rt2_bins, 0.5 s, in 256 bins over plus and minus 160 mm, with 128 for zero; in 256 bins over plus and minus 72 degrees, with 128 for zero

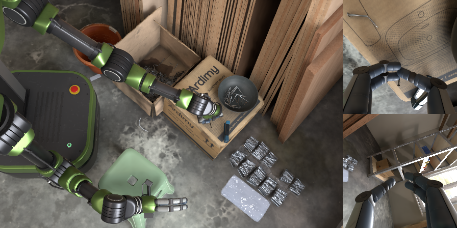R 616 -412 524, 100 2 7, -7 -23 97, 19, tips 0 -19 146, 12 17 147, -12 17 147. L 775 -18 270, 7 2 -100, 98 18 7, 0, tips 0 4 128, 12 -7 130, -12 -6 130. Camera 505 -527 1678, 6 36 -93, 100 -2 6

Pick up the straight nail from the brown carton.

0 128 128 128 128 128 128 216 128 128 128 128 128 128 128 128 128 129 127 129 128 128 128 255 128 128 128 128 128 128 128 128 128
